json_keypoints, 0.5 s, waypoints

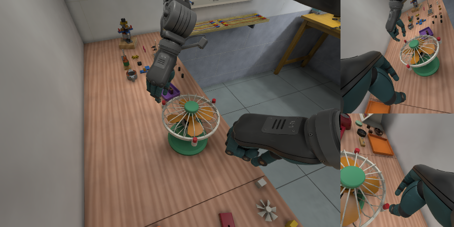R 469 -73 200, 7 -9 -99, 74 67 -1, 13, tips 15 27 125, 15 67 125, 7 43 74, -10 40 66. L 386 213 269, 0 0 -100, -53 85 1, 18, tips 15 -23 125, 15 -70 125, 6 -43 74, -10 -40 66. Base. Camera 568 296 560, -21 -61 -76, -94 34 -1
{"right": {"points": [460.7, -62.5, 319.6, 456.7, -83.8, 200.4, 481.4, -61.7, 200.2], "thumb": [15.0, 26.8, 124.5], "index": [15.1, 66.7, 125.4], "middle": [6.6, 43.4, 73.9], "ring": [-9.9, 40.3, 65.9]}, "left": {"points": [386.4, 212.1, 388.8, 375.9, 228.9, 268.9, 396.0, 196.4, 268.7], "thumb": [14.8, -23.4, 124.7], "index": [15.0, -70.2, 125.2], "middle": [6.4, -42.9, 73.6], "ring": [-10.2, -40.4, 66.1]}, "base": [0.0, 0.0, 0.000]}

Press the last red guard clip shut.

{"right": {"points": [471.8, -72.7, 320.5, 459.0, -83.5, 200.5, 483.9, -61.2, 200.5], "thumb": [14.7, 26.6, 124.5], "index": [14.9, 66.3, 125.9], "middle": [6.3, 43.3, 73.7], "ring": [-9.9, 40.3, 66.0]}, "left": {"points": [386.4, 212.0, 388.7, 375.9, 228.8, 268.8, 395.8, 196.5, 268.5], "thumb": [14.6, -23.4, 124.7], "index": [14.8, -69.7, 125.1], "middle": [6.3, -43.2, 73.1], "ring": [-10.2, -40.2, 65.5]}}
